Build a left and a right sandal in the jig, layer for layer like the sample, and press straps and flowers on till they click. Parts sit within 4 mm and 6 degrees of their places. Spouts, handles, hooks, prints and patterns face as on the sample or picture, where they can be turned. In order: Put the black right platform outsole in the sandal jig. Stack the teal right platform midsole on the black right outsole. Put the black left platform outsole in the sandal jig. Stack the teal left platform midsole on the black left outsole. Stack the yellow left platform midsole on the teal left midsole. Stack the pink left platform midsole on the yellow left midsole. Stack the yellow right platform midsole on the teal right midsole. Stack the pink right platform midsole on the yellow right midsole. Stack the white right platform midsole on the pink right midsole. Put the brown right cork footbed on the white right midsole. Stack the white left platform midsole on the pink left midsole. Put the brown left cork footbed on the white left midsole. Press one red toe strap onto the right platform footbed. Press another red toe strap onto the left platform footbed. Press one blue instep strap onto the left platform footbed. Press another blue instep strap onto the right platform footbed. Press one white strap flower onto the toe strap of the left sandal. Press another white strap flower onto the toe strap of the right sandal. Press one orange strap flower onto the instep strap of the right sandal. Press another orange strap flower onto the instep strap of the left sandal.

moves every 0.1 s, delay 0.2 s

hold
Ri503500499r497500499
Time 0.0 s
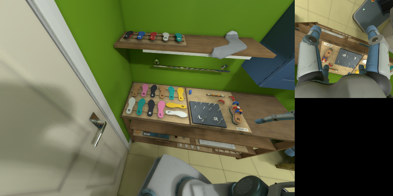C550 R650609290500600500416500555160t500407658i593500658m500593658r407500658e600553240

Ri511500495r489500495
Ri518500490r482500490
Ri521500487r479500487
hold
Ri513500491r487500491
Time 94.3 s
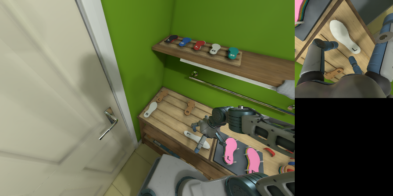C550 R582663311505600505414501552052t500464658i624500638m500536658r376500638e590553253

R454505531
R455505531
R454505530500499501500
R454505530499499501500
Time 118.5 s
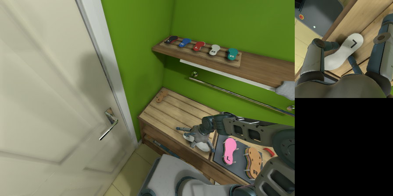C550 R581682304500600500559500581039t500470655i620500641m500527654r379500641e588559262

Ri493500505m500490497r507500505
Rt500508498i493500505m500489497r507500505
Ri493500505m500488496r507500505
Rt500508498i493500505m500488495r507500505
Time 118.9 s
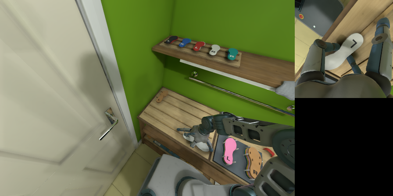C550 R581682304501600500559500581035t500472655i612500648m500526655r387500647e588559262

R500498500i495500503m500487495r507500505
R501489500500499500500t500508497i499500500r507500505
R503478498500497500500t500508497i501500499m500487495r507500504
R513471494501487500500t500509497i499500500
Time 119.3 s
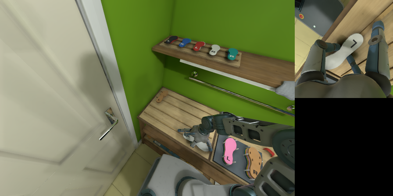C550 R581681304501600500558500581033t500473655i605500653m500525655r391500650e588558260

R525469489501477499500i496500502
R532470485501471499500i495500503m500487495r504500502
R533475484501468498500i495500503r505500502
R534486484501467497500
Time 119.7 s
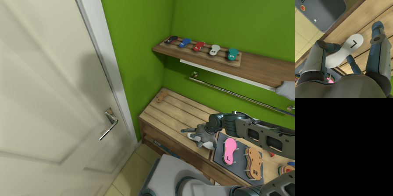C550 R588669301501600502538498593031t500474655i604500653m500524655r397500653e592554245

R534496484500468497500
R534502484500468497500
R534503485500467497500
R534503484500467496500
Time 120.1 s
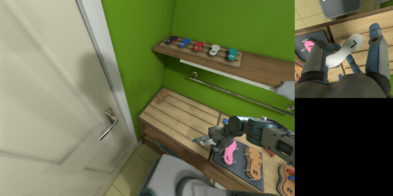C550 R603663294503600504490496599030t500474655i600500655m500523655r402500655e594553235

R534503484500467496500t500508497i500500499m500487494r501500501
R534503484501467496500
R532503486501469496500
R526503488500475496500t500508497i498500501
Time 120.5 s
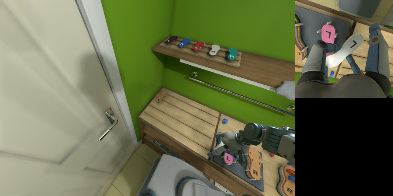C550 R617665288505600507444497583029t500475655i599500655m500523655r402500655e595553231

R518502492500482497500
R509501496500491498500
R503500499500497499500
hold
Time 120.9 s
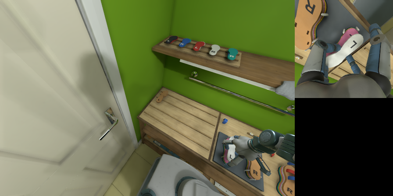C550 R627666283506599510420499560029t500475655i598500656m500523655r403500656e597553230

R500500500
hold
hold
R500506501500501499500
R500513501500502499500
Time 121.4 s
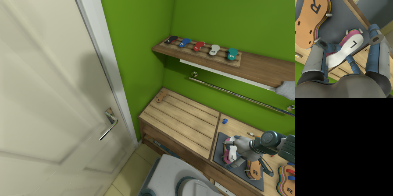C550 R628666283506599510420499559029t500475655i597500656m500523655r403500656e597553230

R500514501500502500500
R500512500
R500510500e503504503
R500508500t500506498m500490495
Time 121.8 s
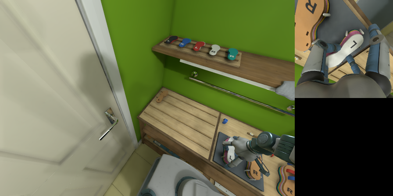C550 R628671283507599510421500561029t500475655i597500656m500523655r403500656e599554234

R500504499t500502500m500496499
R500502500t500499500m500501500
Rt500497500m500504501
Rt500495499m500506500
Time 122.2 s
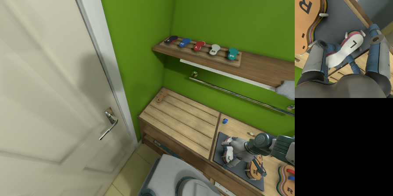C550 R628673283507599510421500561030t500474656i597500656m500523655r403500656e600555235

Rt500490501i513500493m500512501r487500493
Rt500489501i517500490m500513501r482500489
Rt500494502i518500489m500509502r481500488
Ri514500490m500504501r484500488
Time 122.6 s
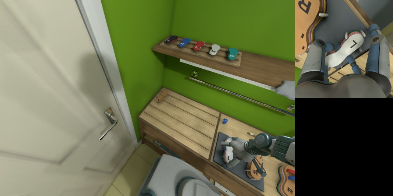C550 R628673283507599510421500561046t500467656i603500653m500532656r397500654e600555235

Ri511500491
Ri508500493r493500494
hold
hold
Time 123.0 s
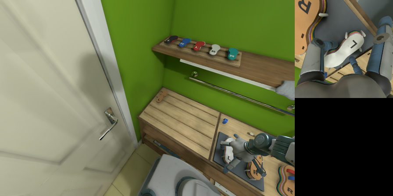C550 R628673283507599510421500561056t500463657i620500641m500538657r379500641e600555235

R500486500r499500499
R498473502
R491472511
R483481523t500494500m500506500
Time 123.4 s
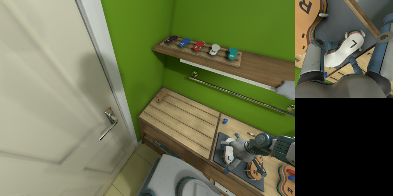C550 R628669283507599510421500561056t500463658i623500639m500538657r376500638e597554231

R474491535498499501500t500493500m500507500
R468499542
R465503545499499501500t500497500
R465504545499499501500
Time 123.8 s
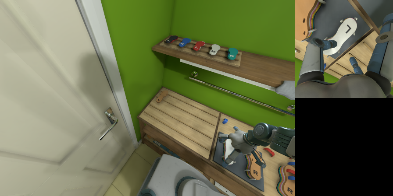C550 R619663294507599508421500561067t500457658i623500638m500543657r376500638e596553238

R465504545
R465504546499499501500
R465504546
R465504545499499501500e490510541
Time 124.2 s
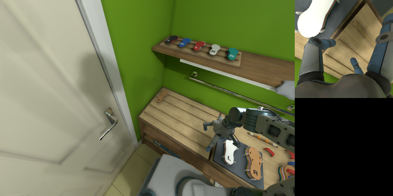C550 R604664314506600507420501560070t500455658i623500638m500545657r376500638e594555255

R465504545e488513540
R465504545500499501500e487515539
R465504545500499501500e485514541
R465503545
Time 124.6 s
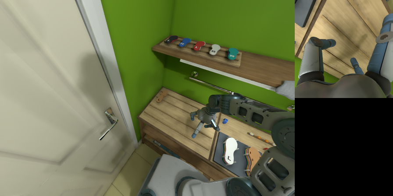C550 R589666333505600505420501559070t500455658i623500638m500545657r376500638e589561273

R465504546500500501500
R466504545499499501500
R466504545499499501500
R465504545
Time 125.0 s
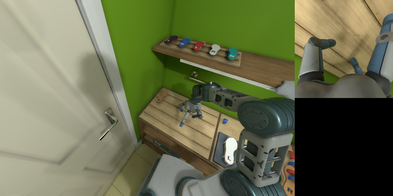C550 R573668352503600503419501559070t500455658i623500638m500545657r376500638e581567291

R465504545500499501500
R465504545500499501500
R465504545500499501500
R465504545500499501500
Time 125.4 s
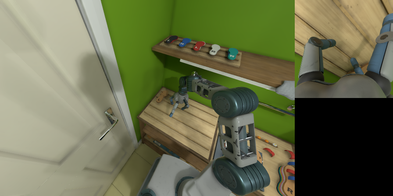C550 R558669372502600501418501558070t500455658i623500638m500545657r376500638e571576309

R465504545500500501500e473532537
R467504543500500501500
R473503536
R480501527500499500500
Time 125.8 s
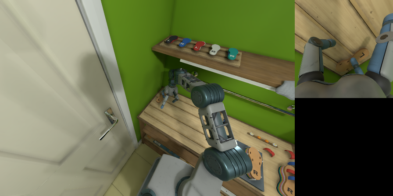C550 R543671391501600500418501557070t500455658i623500638m500545657r376500638e559589325

R489500514
R496500505501500500500
hold
hold
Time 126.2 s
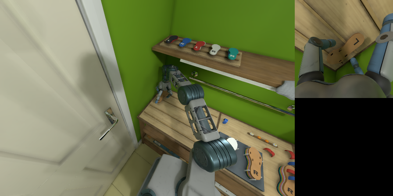C550 R536672400501600499417501556070t500455658i623500638m500545657r376500638e553595331

hold
R498500502500502500500t500505500m500495500
R496500504500504500500
R495500505500504500500t500505500
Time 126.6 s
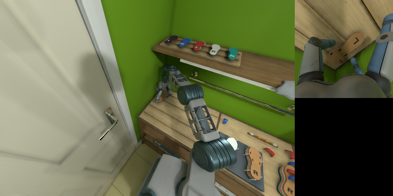C550 R536671400500600500418501557070t500455658i623500638m500545657r376500638e553596332

R496500504500503500500t500505500m500495500
R498500502m500496500
R499500501500501500500t500504499i500500501m500495499r501500501
R499500501t500501500i501500500m500498500r499500500
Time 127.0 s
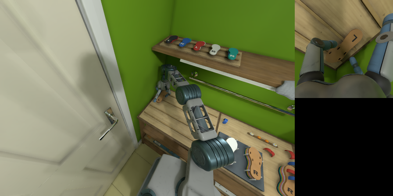C550 R534672402500600499421501561058t500462658i623500638m500539657r376500638e551597333

Rt500505499i499500501m500494499r501500501
Rt500499500i500500499m500501500r500500499
Rt500499500m500501500
Ri501500499m500502501r499500499
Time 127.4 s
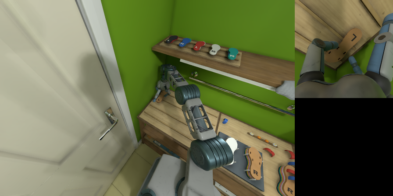C550 R534672403500600499421501562049t500466657i623500639m500534657r376500638e550598333

hold
R500501500i500500501r500500501
R500507499i500500501r500500501
R500514499501500501500
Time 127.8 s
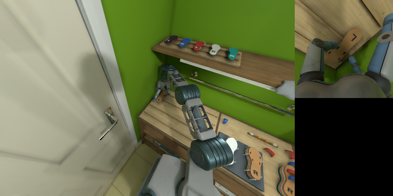C550 R534672403500600500421501562053t500464657i624500638m500536657r376500638e550598333

R500518499
R500518500
R499514500
R500508500
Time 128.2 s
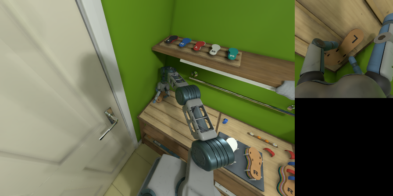C550 R533678402500600500421499562053t500464657i624500638m500536658r376500638e551600334

R501503500
hold
R500500500
Rt500505500m500494500
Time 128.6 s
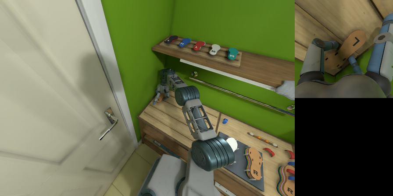C550 R534681402499600500421499562053t500464657i624500638m500536658r376500638e551600334

Rt500511500m500488500
Rt500509500m500492500
Rt500505498i499500501m500491496r501500501
Rt500509495i496500504m500483492r504500504
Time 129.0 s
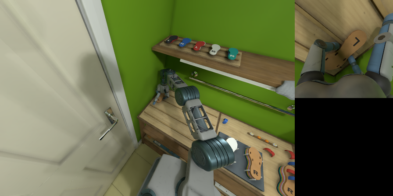C550 R533681402499600501421499562041t500471658i624500638m500531658r376500638e551600334

Rt500513493i493500506m500476488r507500506
Ri493500506m500478490r507500506
Rt500514495i493500506m500478490r507500506
Rt500513495i493500505r507500505
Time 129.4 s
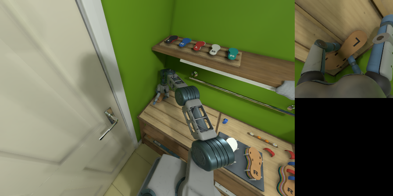C550 R533681402499600500421499562039t500471656i618500643m500529657r381500643e551600334

Ri493500505r507500505
Ri494500504r506500504
R500498500i493500504r507500505
R501488499
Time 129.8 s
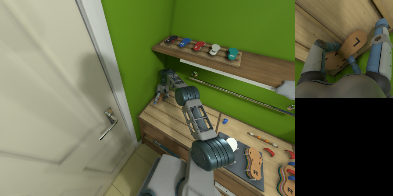C550 R533681402499600500421499562039t500471656i611500649m500529657r389500649e551600334

R503479496i494500504r505500503
R513479484i493500504r500500499
R523484471500499499500e524472474
R531489462i498500501r502500501
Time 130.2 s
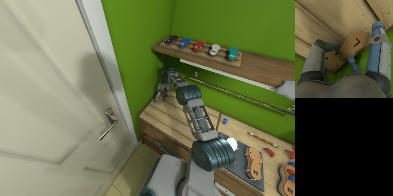C550 R536675399500600501421499562039t500471656i604500653m500529657r394500652e554595331

R533493459501500499500i499500500r507500504
R533495458
R534495457i498500501
R534495458500499500500i497500501
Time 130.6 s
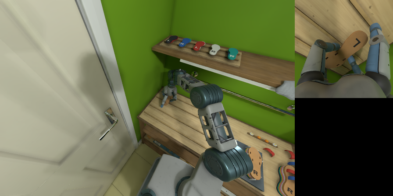C550 R549671383501600503421499561039t500471656i600500655m500529657r397500654e566582316

R534495458500499499500
R534495458
R534495458500500499500
R533496458e521485461
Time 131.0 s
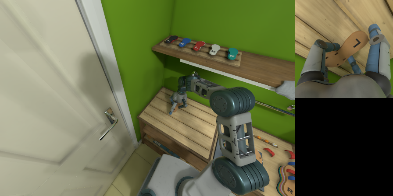C550 R564669365502600504420499561039t500471656i597500656m500529657r399500654e577571300

R533496458500500499500
R534495458500500499500
R534495458
R534495458500499500500
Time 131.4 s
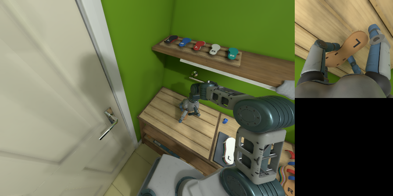C550 R579667347503600505420500560039t500471656i597500656m500529657r399500655e585564283

R534496458501499499500
R533496458
R533495458
R534495459500500499500
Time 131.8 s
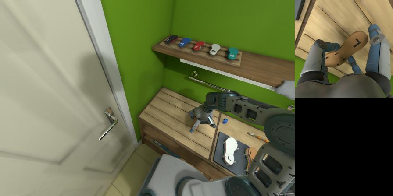C550 R593665329504600507420499560039t500471656i597500656m500529657r399500655e592558266

R534496458
R533496458500500499500
R534495458
R534495458500500499500
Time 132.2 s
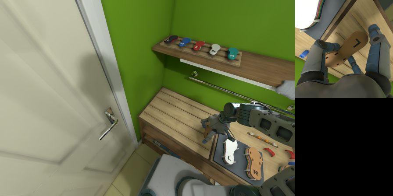C550 R608663311505600508420500559039t500471656i597500656m500529657r399500655e596555249

R533496459501500499500
R532497460
R530498462500500499500
R522505472
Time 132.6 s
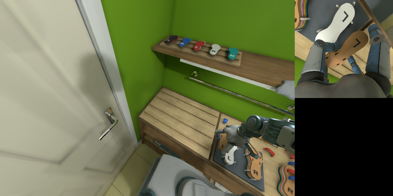C550 R622662293506599509419499559039t500471656i597500656m500529657r399500655e596553235

R513511484
R506509494500500500500
R502504498
hold
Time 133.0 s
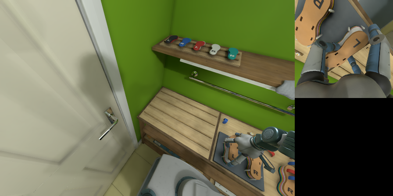C550 R629665285506599509419500559039t500471656i597500656m500529657r399500655e597553231

hold
hold
hold
R499507500501500499500
R498513500
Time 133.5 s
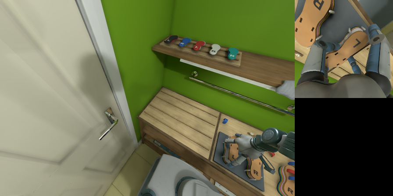C550 R629665285506599509419500559039t500471656i597500656m500529657r399500655e598553232

R498513500501500499500
R499509500
R500506500
R500505500t500510496m500483493r502500501
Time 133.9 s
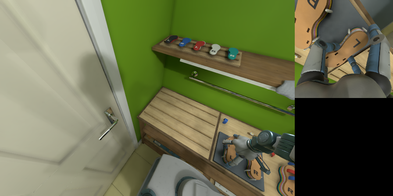C550 R629670285508599511419500559039t500471656i597500656m500529657r399500655e599554234

R500503500t500503499m500494498r501500500
R500501500t500499500m500501500r499500500
Rt500497500m500503500r499500500
Rt500495500m500505500
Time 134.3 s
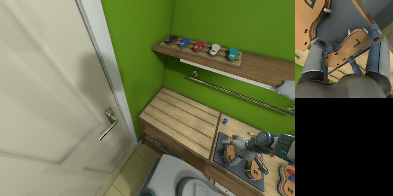C550 R629671285508599511419500559041t500470657i597500656m500530657r400500655e599554235

Rt500493500i513500493m500507500r489500493
Rt500495501i515500492r488500492
Ri519500488m500503500r482500487
Ri516500489m500501500
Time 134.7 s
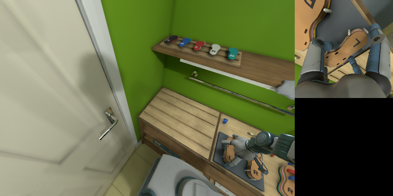C550 R629671285508599511419500559054t500463657i606500651m500536657r392500650e599554235

Ri512500491r489500491
Ri508500494
hold
Ri502500498r498500498
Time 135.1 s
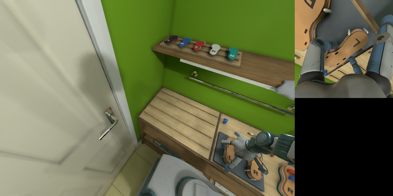C550 R629671285508599511419500559056t500463658i622500640m500537657r378500640e599554235

R500499500
R500491500i501500499
R500483500
R500478500
R500479500
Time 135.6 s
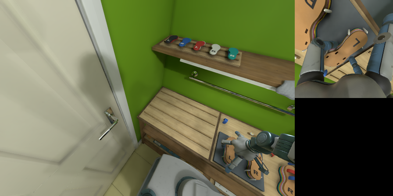C550 R629669285508599511419500559056t500463658i624500639m500537657r376500638e598553232

R500487500
R500495500
hold
hold
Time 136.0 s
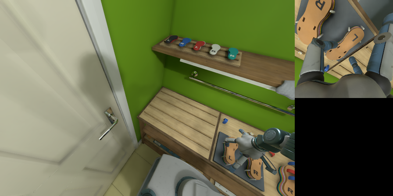C550 R629662285508599511419500559056t500463658i624500638m500537657r376500638e596553229

Rt500499500m500501500
Rt500492503i496500504m500508503r504500504
Rt500474505i487500510m500526505r513500511
Rt500459503i476500516m500544503r523500516
Rt500458498i474500516m500547498r526500516
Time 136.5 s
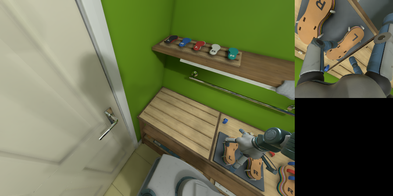C550 R629662285508599511419500559064t500458659i622500640m500541659r378500640e596553229

Rt500468495m500535495r520500511
Ri489500505r511500505
hold
hold
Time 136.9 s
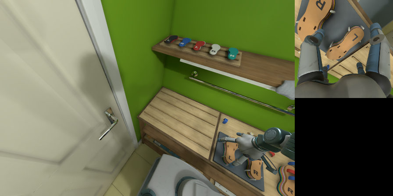C550 R629662285508599511419500559159t500411659i597500656m500589659r404500657e596553229

R506496500500501500500t500505499i494500500m500495499r507500500
R513493500500503501500t500512500i488500500m500488500r512500500
R524494500499505501500i488500500r512500500
R532497500499507502500t500511500i489500500m500489500r511500500
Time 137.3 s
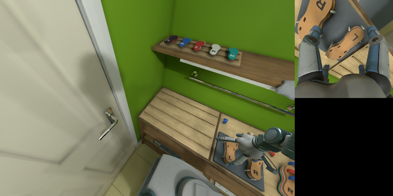C550 R631660285508599510420500560160t500410658i591500658m500591658r410500658e596553229

R537500500499508502500t500511500i489500500m500489500r511500500e520507511
R539502499499509502500t500511500i489500500m500489500r511500500
R538503499499509501500t500511500i489500500m500489500r511500500
R539504501499508501500t500511500i489500500m500489500r511500500
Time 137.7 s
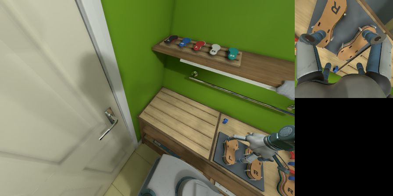C550 R644660285505600508427498568132t500425658i576500658m500576658r424500658e604556234

R539503501499508501500t500511500i489500500m500489500r511500500
R539503499499509501500t500511500i489500500m500489500r511500500
R538503500498509501500t500511500i489500500m500489500r511500500
R538504500498509501500t500512500i489500500m500489500r511500500
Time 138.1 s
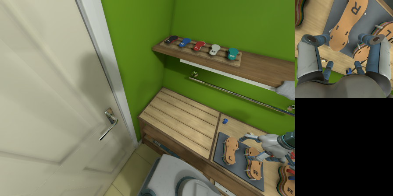C550 R661661285504600506436498577106t500439658i563500658m500564658r437500658e614560240

R539504500499509501500t500512500i488500500m500488500r512500500
R539503500499509501500t500512500i488500500m500488500r512500500
R538504500498508501500t500511500i488500500m500487500r512500500
R537506500498508500500t500506499i489500499m500489499r511500499
